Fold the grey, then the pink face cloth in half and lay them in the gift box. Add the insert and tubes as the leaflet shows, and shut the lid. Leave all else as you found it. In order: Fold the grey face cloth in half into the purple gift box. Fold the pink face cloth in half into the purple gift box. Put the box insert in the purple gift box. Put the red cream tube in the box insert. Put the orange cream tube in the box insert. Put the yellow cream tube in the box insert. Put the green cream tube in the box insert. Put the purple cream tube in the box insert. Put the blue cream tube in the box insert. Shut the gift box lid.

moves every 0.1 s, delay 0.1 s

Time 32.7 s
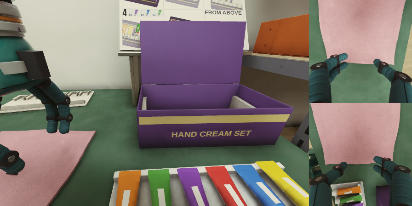C525 R454537289497600500501500600062t500460646i512539647m488539647e527475267 L406536289504600500499500400062t500540645i512462647m488461646e368432243 E523525

R497504499 L497504499
R499502500
hold
hold
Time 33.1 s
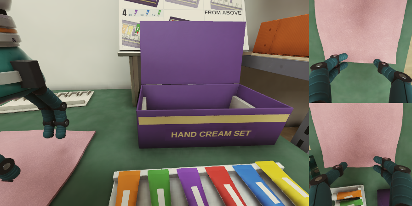C525 R453538289496600500501500600062t500460646i512539647m488539647e526476267 L405537289504600500499500400062t500540645i512462647m488461646e368432244 E523525

R505514499 L505513498
R509526498 L509526497
R508527498 L509527497
R506520500 L505520499
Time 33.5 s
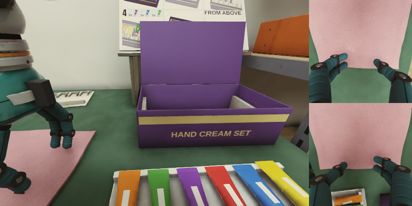C525 R455546288496600500501500600062t500460646i512539647m488539647e529481267 L408545288504600500499500400062t500540645i512462647m488461646e367436251 E523525

R502515500 L502515499500499500500
R501512500 L500512499
R500507500 L500506500
Li500499500
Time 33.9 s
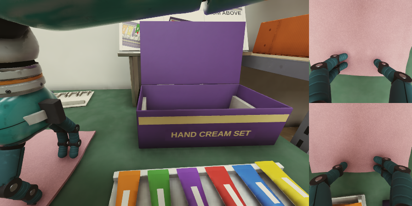C525 R456550288496600501501499600062t500460646i512539647m488539646e529483267 L409549288504600501500501400062t500540645i512462647m488461646e367438255 E523525

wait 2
Rt500503499i500498499m500498500 Lt500497500i500502500m500502501
Rt500510499i500493499m500493500 Lt500491499i500507499m500507500
Rt500516497i500488498m500488499 Lt500485498i500511499m500511500
R500504500t500518497i500487499m500486499 Lt500484497i500513498m500513499
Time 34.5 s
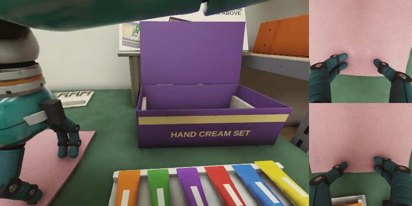C525 R456550288496600501501499600060t500461645i512537646m488539646e529483267 L409549289504600501500501400057t500537645i512464646m488462646e367438255 E523525

Rt500524494i500483497m500479497 Lt500482496i500516498m500517498
Rt500515496i500488498 Lt500490498i500511498
R500503497t500507499i500491499m500483498 Lt500496500i500506500m500514499
Rt500499502i500498501m500486499 Lt500501502m500512500
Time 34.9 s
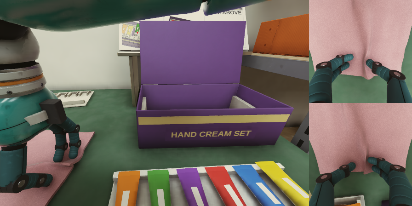C525 R456550289496600502501498600026t500484640i512521644m488532645e529483266 L409549289504600502500502400030t500519642i512478644m488467645e367438254 E523525

Rt500497503m500489500 Lt500503502i500500501m500510500
Rt500493503i500504501m500493500 Lt500505502i500497501m500508500
Rt500489503i500507502m500497501 Lt500508502i500494501m500505500
Rt500489503i500508502m500498501 Lt500508501i500493501m500504500
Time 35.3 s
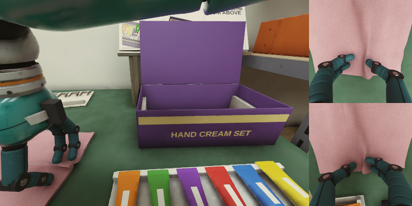C525 R456550289496600502501498600028t500480643i512521645m488531646e529483266 L409549289504600502500502400033t500523644i512478645m488467646e367438254 E523525

Rt500489502 Lt500507501i500494501m500505500
Rt500490502i500505501m500497500 Lt500506501i500495501m500506500
Rt500500501i500499500m500498500 Lt500497500i500501500m500503500
Rt500506499i500495499m500495499 Lt500487497i500509498m500510498
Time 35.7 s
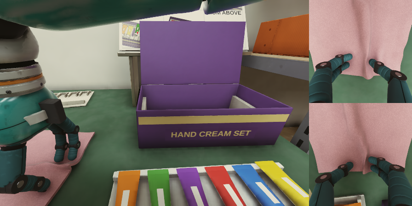C525 R456550289496600502501498600039t500473645i512527646m488532647e529483266 L409549289504600502500502400043t500530645i512473646m488466646e367438254 E523525

Rt500511497i500491498m500491498 Lt500478493i500515496m500517497
Rt500513496i500489497m500488498 Lt500478492i500517495m500520496
Rt500518494i500487496m500482496 Lt500482493i500515496m500522495
Rt500514495i500488496m500482496 Lt500492498i500509499m500517497
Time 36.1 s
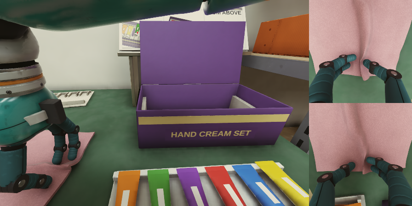C525 R456550289496600501501499600024t500484642i512519644m488531646e529483266 L409549289504600501500501400011t500508639i512487642m488474645e367438254 E523525

Rt500507498i500493498m500484497 Lt500501502i500503501m500508499
Rt500500502i500498501m500491500 Lt500504504i500501502m500502502
Rt500496503i500500502m500497501 Lt500505504i500499501m500500501
Rt500495503i500502502m500499501 Lt500505504i500498502m500500501
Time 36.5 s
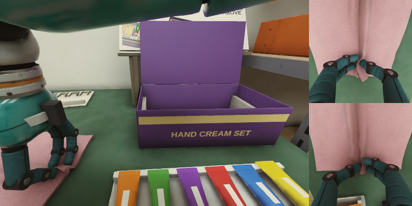C525 R456551288496600501501499600007t500492640i512512643m488520644e529483266 L409550289504600501500501400005t500508640i512489644m488482644e367438255 E523525

Rt500495503m500499501 Lt500505503i500497502
Rt500493503i500505502m500500501 Lt500507502i500495502m500499501
Rt500491503i500507503m500501502 Lt500510502i500492502m500498502
Rt500490502i500508502 Lt500510502i500491502
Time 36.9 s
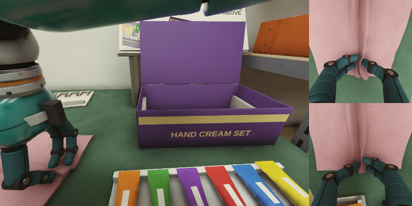C525 R456550288496600501501499600013t500487643i512514645m488520645e529483266 L409549288504600501500501400011t500513643i512488645m488481645e367438255 E523525

Rt500491502i500507502 Lt500509502i500490502m500497502
Rt500492502i500507502 Lt500508502i500491502m500497502
Rt500499501i500501501 Lt500502501i500498501m500498501
Rt500505499i500496499m500497500 Lt500496499i500504499m500501500
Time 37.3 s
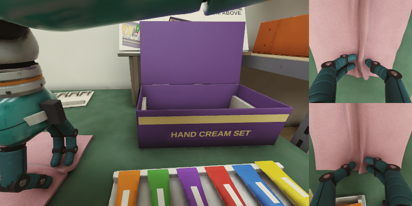C525 R456550288496600501501499600022t500480645i512519646m488520646e529483266 L409549288504600501500501400022t500520645i512482646m488481645e367438255 E523525

Rt500511496i500491497m500493498 Lt500490497i500508498m500505499
Rt500513495i500489496m500490497 Lt500486495i500511497m500508498
Rt500518492i500486495m500485495 Lt500482492i500514495m500514496
Rt500514494i500488496m500484495 Lt500484493i500513495m500515495
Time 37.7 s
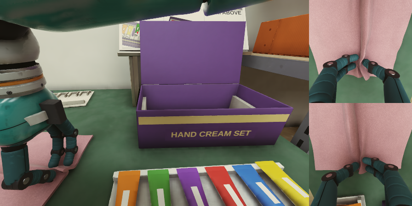C525 R456550288496600501501499600005t500492641i512510643m488517644e529483266 L409549289504600501500501400005t500509641i512490644m488484644e367438254 E523525

Rt500513494i500488496m500484495 Lt500486494i500513495m500516495
Rt500513494i500486495m500485495 L499502498
Rm500485495 L499502498t500486493i500514495m500515495
R500503498t500514493i500485494m500484494 Lt500484491i500516493m500516494
Rt500515492i500484493 Lm500517494
Rm500483493 Lt500483491i500516493
hold
Rt500515492
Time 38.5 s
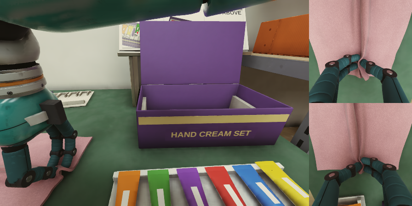C525 R456551289496600501501499600000t500495641i512510644m488513645e529483266 L409550289504600501500501400001t500507642i512491645m488487645e367438255 E523525

Li500517492m500517493
hold
R500502498 L499501497
R499496498 L500496497
R498489498e499491501 L501488498
R498479499t500516491i500483493m500484493 L501478500t500482490
R499474500m500484493 L501475500m500516493
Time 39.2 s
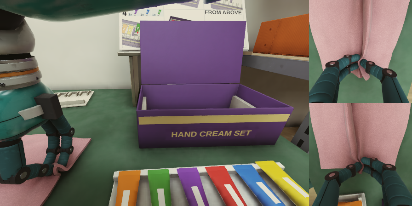C525 R456546288496600501501499600000t500494641i512509644m488512645e529480267 L409544288504600500500500400000t500507642i512491645m488489645e367435251 E523525

R499483499 L501483500
Rm500484493
R500500500t500517491i500483492
Rm500484493 Li500518492
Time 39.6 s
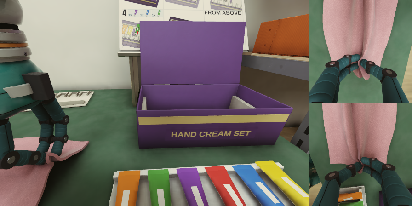C525 R455541288496600500501500600000t500494641i512509645m488511645e529478267 L409540288504600500500500400000t500507642i512491645m488489645e368433248 E523525

hold
Ri500482492m500483492
R500492500t500518490 L500491500
R499473500 L500473500m500516493e500492478
R501458500 L501459500
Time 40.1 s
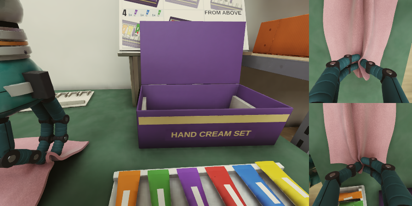C525 R455538288496600500501500600000t500494642i512509645m488511645e529475267 L409537288504600500500500400000t500507642i512491645m488489645e368432244 E523525

R505454500m500482492 L504455501
R510455501499500500500 L510456501
R517455502e515474502 L517455503
R525456503499499500500t500519489i500481491 L524457503
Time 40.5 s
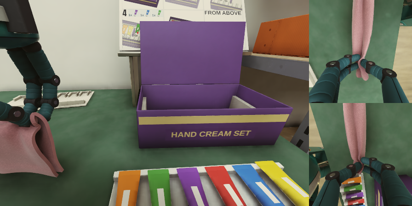C525 R458519288496600500501500600000t500494642i512509645m488511645e533464269 L413518288504600500500500400000t500507642i512491645m488489645e368429235 E523525

R530458504 L529459504
R535467504 L534467504
R540475506 L540475505
R545484507500499499500 L545485505
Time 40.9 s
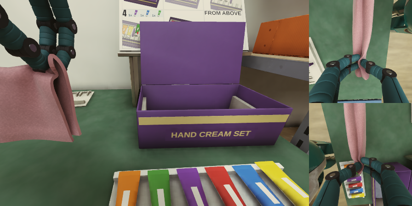C525 R472502290496600500500500600000t500494642i512509645m488511646e547458269 L426501290504600500500500400000t500507642i512491645m488489645e367433246 E523525

R550493507 L549493506499499501500
R552498507e546501495 L552498506
R552500507499499500500e547493491 L552500506500499500500
R552500507e546491487 L552500505e545537574
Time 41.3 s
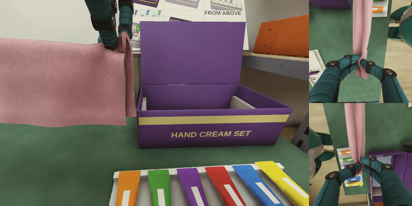C525 R493499293496600500499500600000t500494642i512509645m488511646e566456267 L447498293504600500501500400000t500507642i512492645m488489645e375449280 E523525

R552499507500499500500 L553500504e553528563
R554500507 L554500504e559520553
R554501507 L554501505500499500500e560514542
R554500507499499499500 L553501506e559508532
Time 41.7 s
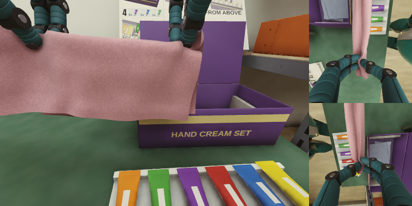C525 R516499297496600500497500600000t500494642i512509645m488511646e584457260 L470498295504600500502500400000t500507642i512492645m488489645e400459304 E523525

R553500507 L553501505501499500500e558505525
R553500507500499499500 L553501505e555494517
R554500507 L554500505e552490512
R549500507 L548500505500499500500e546494507
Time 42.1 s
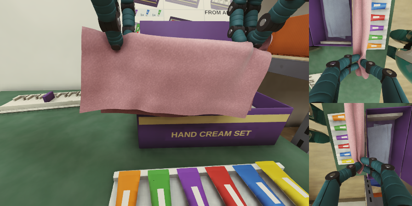C525 R539499300496600500496500600000t500494642i512509645m488511646e598458252 L493498298503600500504500400000t500507642i512492645m488489645e424457312 E523525

R539501505 L538501504
R525499504 L525500503
R511501502 L511501501
hold
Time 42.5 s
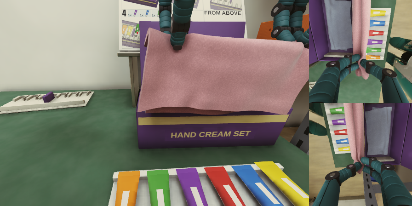C525 R554500302496600499496500600000t500494642i512509645m488511646e603459247 L508499299503600500505500400000t500507642i512492645m488489645e436458314 E523525

R500499500
hold
hold
hold
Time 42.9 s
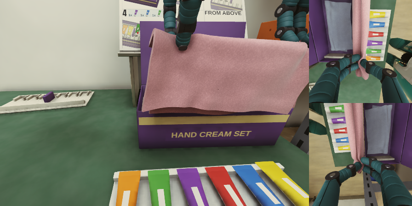C525 R554499302497600499496500600000t500494642i512509645m488511646e603459247 L508498299504600500505500400000t500507642i512492645m488489645e436457314 E523525

hold
hold
hold
hold
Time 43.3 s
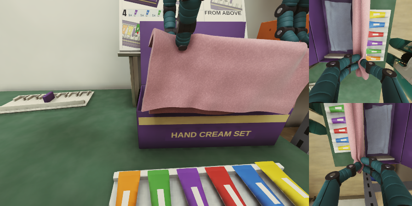C525 R554499302497600499496500600000t500494642i512509645m488511646e603459247 L508498299504600500505500400000t500507642i512492645m488489645e436457313 E523525

hold
hold
hold
hold
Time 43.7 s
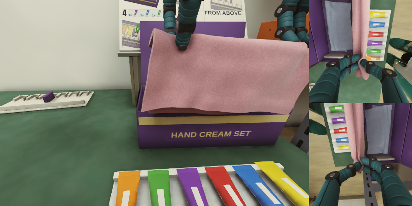C525 R554499302497600499496500600000t500494642i512509645m488511646e603459247 L508498299504600500505500400000t500507642i512492645m488489645e435457313 E523525

hold
hold
hold
hold
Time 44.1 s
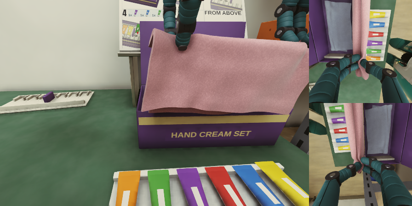C525 R554499302497600499496500600000t500494642i512509645m488511646e603459247 L508498299504600500505500400000t500507642i512492645m488489645e435457313 E523525

R500516501501500500500 L500516501501500500500
R500532502502500500500 L499532502
R500538507502500501500 L499537507502500500500
R499533514503500500500 L500533513503500499500
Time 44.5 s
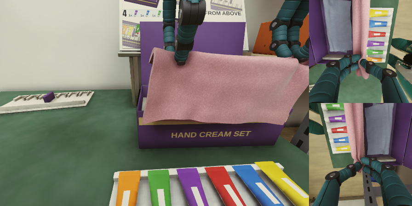C525 R554508302496600501496499600000t500494642i512509645m488511646e604465247 L508507300503600501505501400000t500507642i512492645m488489645e434463314 E523525

R499529523504500500500 L499529522504500499500
R499526530505500500500 L499526530505500500500
R499524533507500500500 L499524533507500500500
R499525532508500500500 L500525532508500500500t500481490
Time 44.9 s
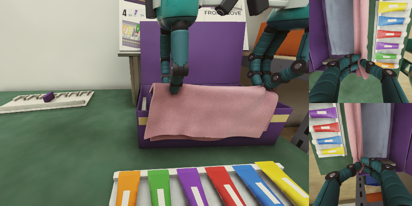C525 R553520313496600507496493600000t500494642i512509646m488511646e600471251 L508519311503600508505508400000t500507642i512492645m488489645e432469314 E523525

R500525529509500500500 L499526530509500500500
R500525527510500500500 L499526527510501500500m500516492
R500527526511499501500 L499527525510500500500t500481489i500518491m500517492
R500526525511500501500 L499526524510500500500i500519491
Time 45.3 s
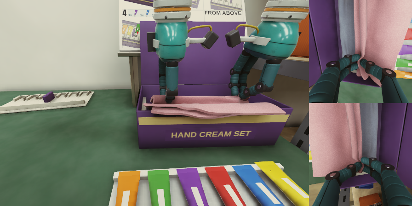C525 R553531326496598520496480598000t500494642i512509646m488511646e597478252 L507531324503598521504521402000t500507642i512491645m488489645e431474314 E523525

R500523521509500500500e497512501 L499523521509500500500
R500520518508500500500e497510501 L499520518508500500500
R500519516507500500500 L499520516507500500500
R500518515506500500500t500518490 L499518514506500500500
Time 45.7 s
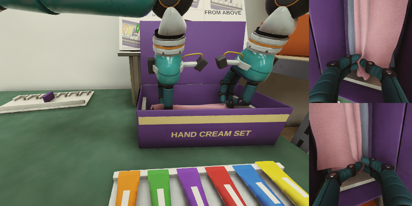C525 R553541335495595532496468595000t500495642i512509646m488511646e595483253 L506540333502594533504533406000t500507642i512491646m488489645e431478314 E523525

R501511510504500500500t500511494i500488494m500488494 L499511509t500488494i500512494m500511495
Rt500497500i500500498m500499498 Lt500502500i500500498m500501499
Rt500487503i500508500m500506500 L500499500501500499500t500512503i500491501m500493501
Rt500485504i500510501m500508501 L500500500t500513503i500490501m500493501
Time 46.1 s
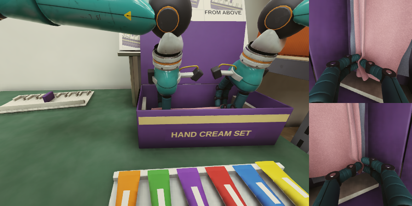C525 R553545339495593536496463593001t500493642i512510645m488512645e594485253 L506544336502593537504537407003t500508642i512490645m488487646e431480314 E523525

Rt500487504 L500501500500500500500t500513503i500490501m500493501
Rt500494501i500505501m500504501 Lt500509502i500496501m500497501
Ri500501500 Li500499500m500499500
Rt500498500 Lt500505501
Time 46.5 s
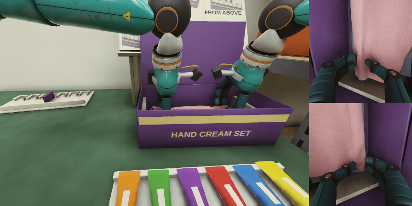C525 R553545339495593536496463593021t500481645i512519647m488519646e594485253 L506544337502593537504537407023t500520645i512481647m488481647e431480314 E523525

Lt500504501
Rt500498501
Lt500498500i500502500m500502500
R499491496499500500500 L501491496498500500500t500494499i500505499m500504499
R498475490496500500500 L501475489495500500500t500492497i500506498m500506498
R499461483492500500500 L502462482491500500500t500494499m500505499
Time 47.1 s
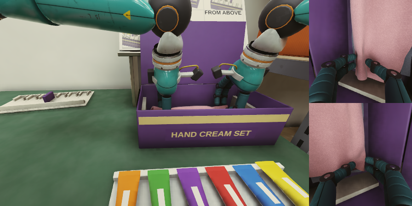C525 R553542337495593535496465593022t500479646i512519646m488519646e595483253 L506541335503594535504535406017t500518645i512484646m488484646e431477314 E523525

R500457475486500500500t500501500 L501457475486500500500t500503501i500497501m500497501
R501462470483502500500t500496500i500505500m500505500 L496462475484497500500t500511502i500490501m500490501
R503468469484506500500 L489469480485492499500m500490501
R505478470488512501500e507483495 L483480487489484498500i500493501
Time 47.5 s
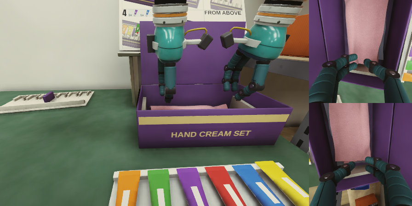C525 R553525326495598517498483599026t500477646i512521646m488521647e596473254 L506525325503599517507516402023t500521645i512481646m488481646e429470314 E523525

R506486473493520501500 L477489493494475498500
R507494474496525501500 L474496497498470498500
R507498474497527501500 L471499500499468498500
R508499474498527501500 L470500502498468498500
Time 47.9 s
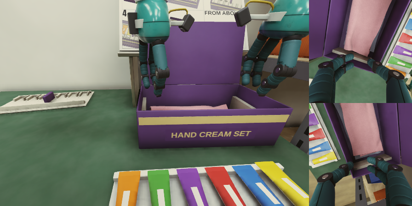C525 R556520314498600509528492596032t500475646i512524647m488524647e602470249 L496521321503599510544508410032t500525645i512476647m488477646e419468312 E523525

R508498474498527501500 L469500502498468498500
R508499474498527501500 L469500501498468498500
R508499474498527502500 L470500501498468498500
R508499474497527502500e514496484 L469500501498468499500e472491488
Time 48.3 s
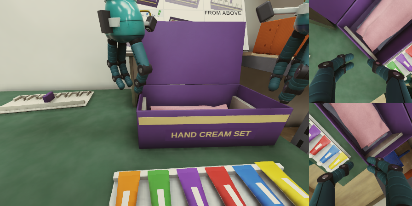C525 R559519303500600507563494577032t500475646i512524647m488524647e609471242 L482521322502600509580503440032t500525645i512476647m488476646e406467308 E523525

R508499474497527501500 L469499502499468499500
R508498474498527501500 L469500502499468498500
R508499474498527501500 L469500501498468498500
R508499474498527501500 L469500501498468498500
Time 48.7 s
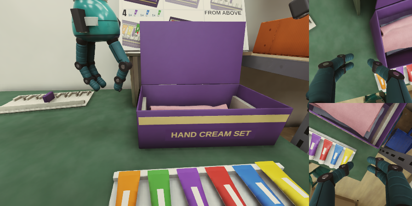C525 R563519291501600504589497546032t500475646i512524647m488524647e615469234 L468520322502600508599500485032t500525645i512476647m488476646e394463301 E523525

R508499474497527501500 L470500501498469498500
R508499474497527502500 L470500503499468498500
R508498474498527502500 L471500506499468498500
R508498475498521501500 L472500508498468499500
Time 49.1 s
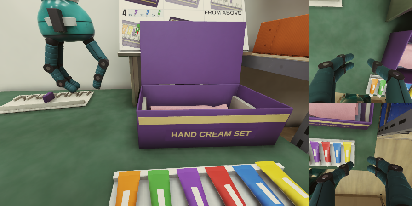C525 R567518280500600501600500507032t500475646i512524647m488524647e620468226 L455520323502600507595496532032t500525645i512476647m488476646e384460292 E523525

R507499477499510500500 L473500511498468499500
R505499484 L480500510499475499500
R502500492 L490500505500488500500
hold
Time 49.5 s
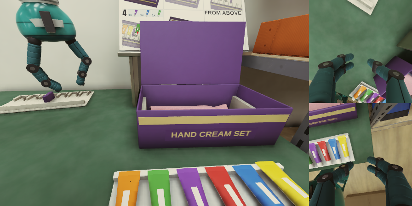C525 R569517271500600501600500493032t500475646i512524647m488524647e623467220 L446520327502600506574495567032t500525645i512476647m488476646e380458288 E523525

hold
hold
L490500508500487500500
L480500516499474499500
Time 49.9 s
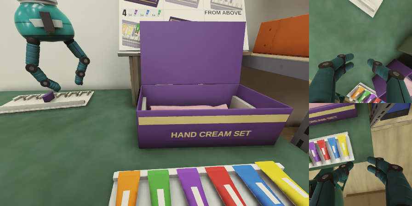C525 R569518271500600500600500493032t500475646i512524647m488524647e623467220 L445520327501600506573495568032t500525645i512476647m488476646e379457287 E523525

L476500519499468499500
L476500520499468500500
L477501520499468500500
L477501520499468499500
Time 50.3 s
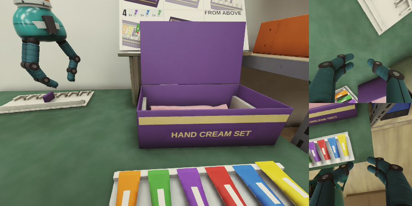C525 R569518271500600500600500493032t500475646i512524647m488524647e623467220 L434520335500600505534496594032t500525645i512476647m488476646e377457285 E523525

L476500520500468499500
L476500520500468500500e500496499
L476500520499468500500
L477500521499468499500
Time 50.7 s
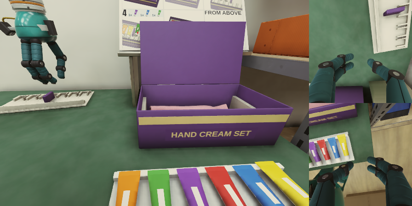C525 R569518271500600500600500493032t500475646i512524647m488524647e623467220 L424520343500600504486496599032t500525645i512476647m488476646e377456285 E523525

L477500521499468500500
L476500520499469500500
L477500520500469500500
L477501520500468500500
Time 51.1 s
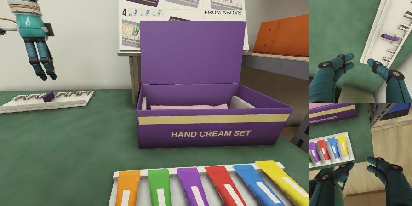C525 R569517271500600500600500493032t500475646i512524647m488524647e623467220 L413520352500600502442498581032t500525645i512476647m488476646e378457286 E523525

L478503519499468500500
L479505517499468499500
L482508516500468500500
L484511514500468501500
